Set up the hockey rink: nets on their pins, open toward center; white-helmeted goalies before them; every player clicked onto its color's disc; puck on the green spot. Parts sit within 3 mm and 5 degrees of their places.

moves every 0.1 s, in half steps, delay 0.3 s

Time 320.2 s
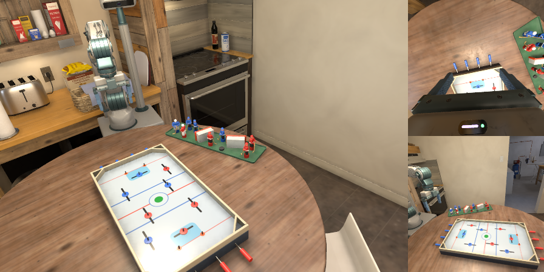C532 R400615508500600500590500544110e369556590

hold
R500494500
R500480500e500482500
R500464500e500464500
R500454500e500456500
R500450500e500458500
R500454500e500458500
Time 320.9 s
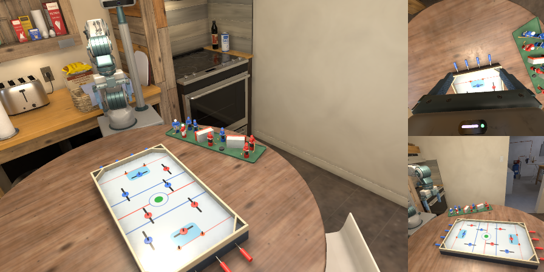C532 R400609508500600500590500544110e369552590

R500464500e500458500
R500480500e500466500
hold
hold
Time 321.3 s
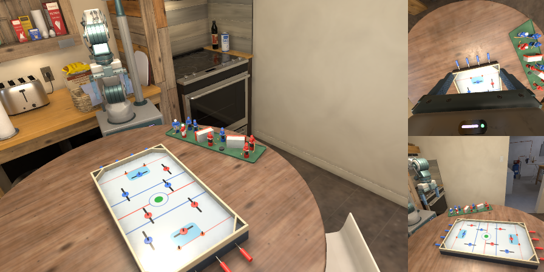C532 R400601508500600500590500544110e369543590

hold
hold
hold
B500500504
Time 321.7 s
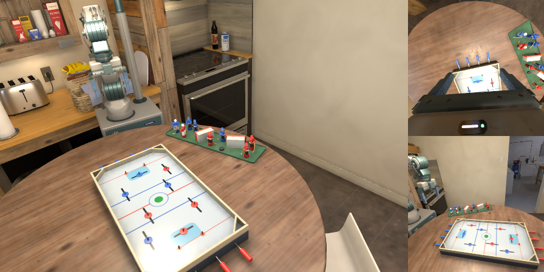C532 R400600508500600500590500544110e369541590

B498500516
B497500534
B495500551
R502498501 B494500562
R502500501 B494500567
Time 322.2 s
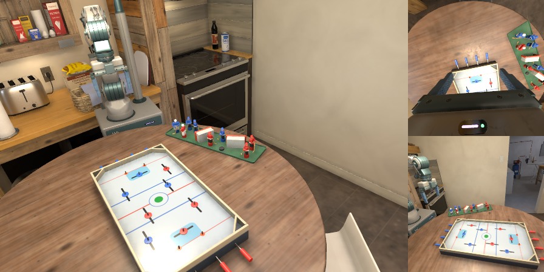C532 R404600510500600501588500548110e370541591

R500500502 B494500566
B495500561
B495500550
B497500536
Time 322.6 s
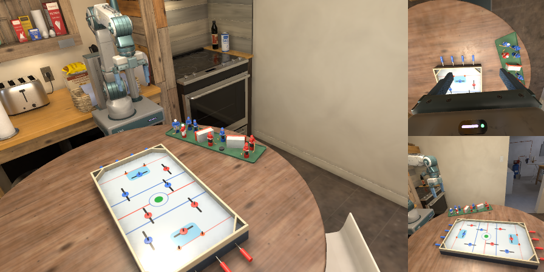C532 R424600524500600500577500564110e374541597

R498500499 B498500518
hold
R497500497 B500500499
B500500501
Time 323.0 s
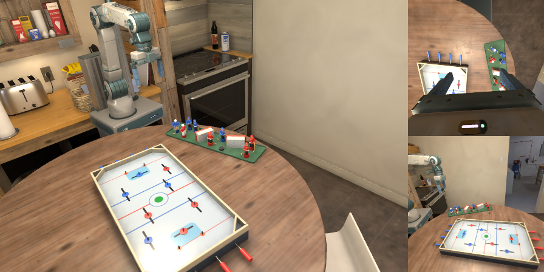C532 R434600534500600500569500573110e376541600

B499500504
B499500507
B499500509
B499500510
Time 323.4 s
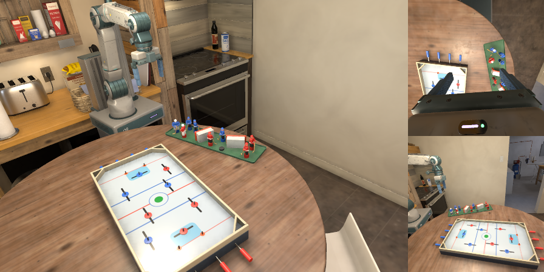C532 R433600534500600500569500573110e376541600

B499500511
B499500512
B499500513
B499500514
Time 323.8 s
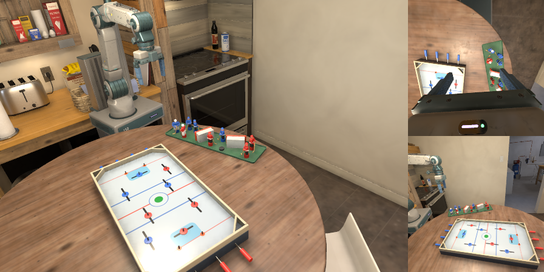C532 R436600537500600500566500575110e376541601

B499500515
B499500516
B498500516
B498500516
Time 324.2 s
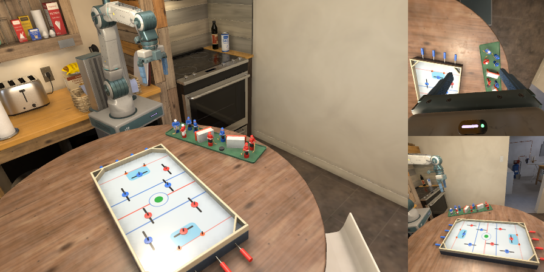C532 R439600540500600500563500577110e377541603

B498500517
B499500518
B499500518
B498500518
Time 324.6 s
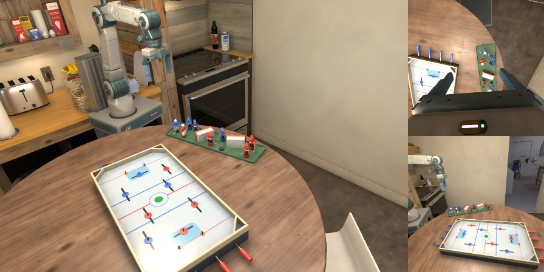C532 R442600545500600500559500580110e377541604

B498500517
B498500517
B498500517
B498500517
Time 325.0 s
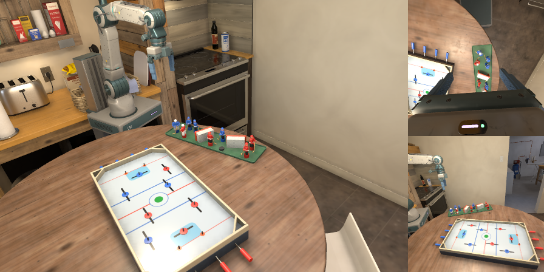C532 R446600551500600500555500584110e378541606

B499500516
B499500515
B499500514
B499500513
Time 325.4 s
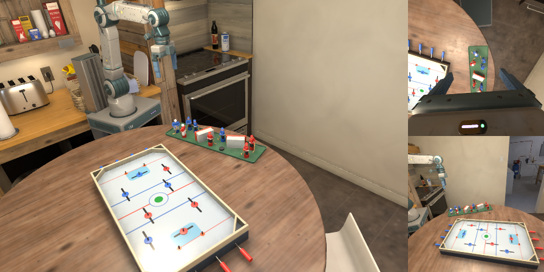C532 R449600556500600500551500586110e378541608

B499500512
B499500511
B499500510
B499500508
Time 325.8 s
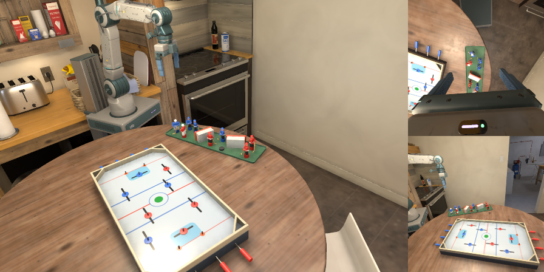C532 R452600560500600500547500588110e379541609

B499500507
B499500505
B500500504
B500500503
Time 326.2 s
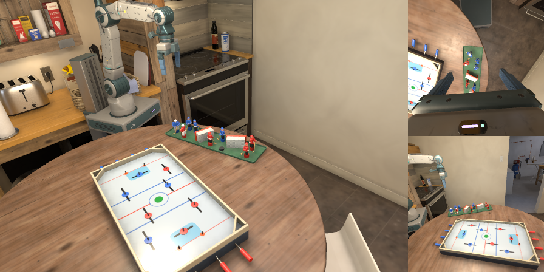C532 R453600563500600500545500589110e379541610

hold
hold
hold
hold
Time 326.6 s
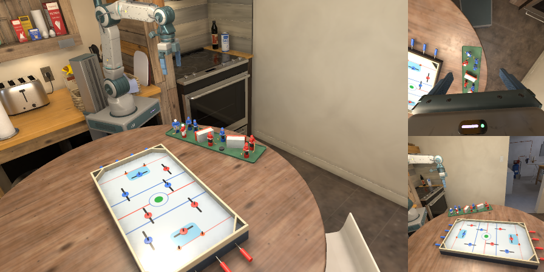C532 R454600564500600500544500590110e379541610

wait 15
B500500501
B502500507
B506500520
B510500536
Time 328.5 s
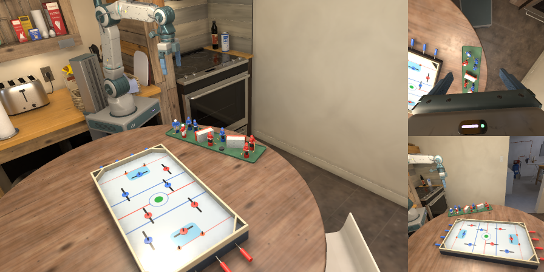C532 R453600564500600500544500590110e379541610

R502500501 B514501550
R503500503 B517501560
B520501567
B521501570
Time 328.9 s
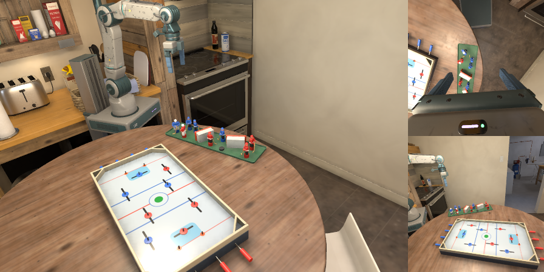C532 R462600572500600500535500594110e384541612

B521501573
B521502573
B520501570
B518501561
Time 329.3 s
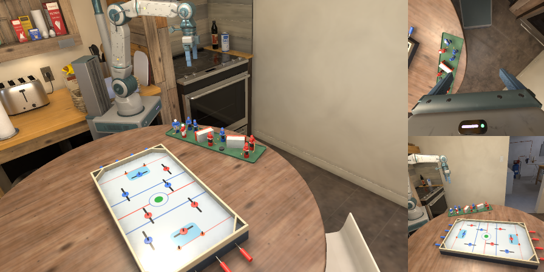C532 R480600594500600500515500599110e395541616

B515501550
B511501540
R498500499 B507501526
B504500512
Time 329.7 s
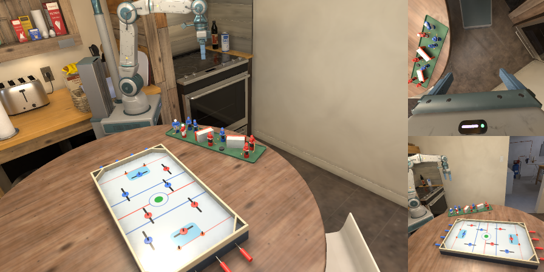C532 R491600617499600500496500600110e404541622

R499498496 B503500501
B507500496
B513500494
B520500492
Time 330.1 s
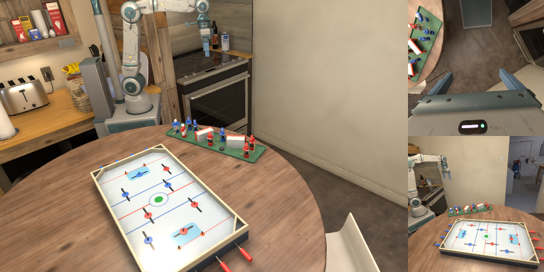C532 R494600623500600500491500600110e406541624

B526500490
B532500488
R502502500 B537500486
B542500485
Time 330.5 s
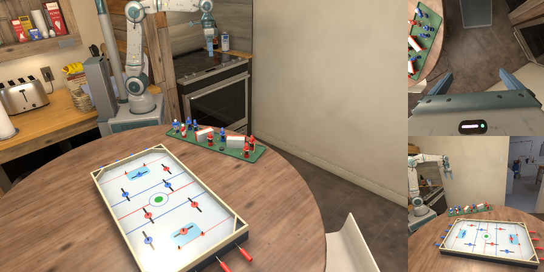C532 R501600621500600500493500600110e414541624

B547500483
B552499481
B556499479
R501500498 B560499480
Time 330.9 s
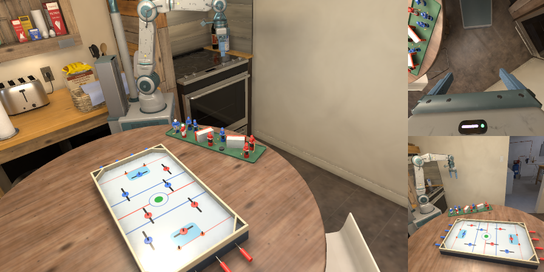C532 R519600617500600500497500600110e432541624

B563499480
B566499477
B568498476
B571498475
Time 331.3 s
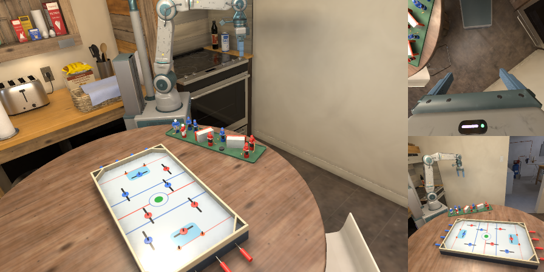C532 R544600610500600500503500600110e457541622

B572498476
B573498477
B573498476
B573498476
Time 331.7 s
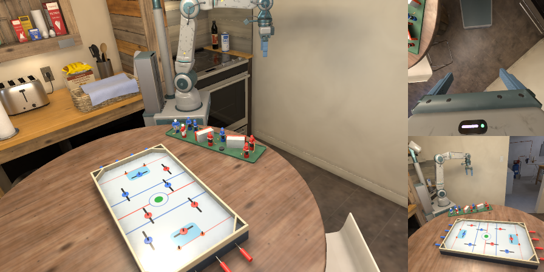C532 R574600599500600500511500599110e488541617

B573498476
B572498477
B570498478
B568498479
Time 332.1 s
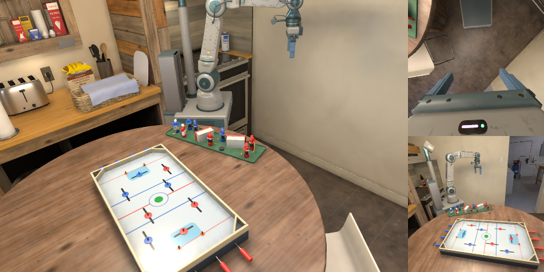C532 R603600586500600500518500598110e519541611

B565499479
B562499480
B558499481
B554499481
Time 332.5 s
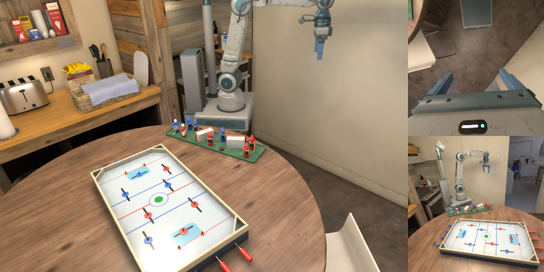C532 R633600570499600500525500597110e547541602

B550499484
R499500502 B546499485
B541499487
B535499489
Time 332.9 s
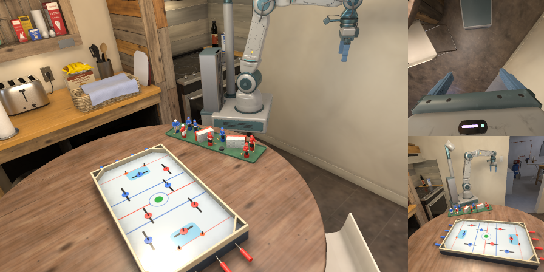C532 R651600559500600500530500595110e570541594

B529499491
R498498500 B523500494
B518500496
B512500496
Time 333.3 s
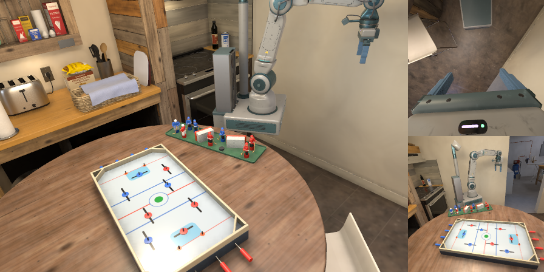C532 R665600549500600500534500594110e584541588

B506500497
hold
hold
hold
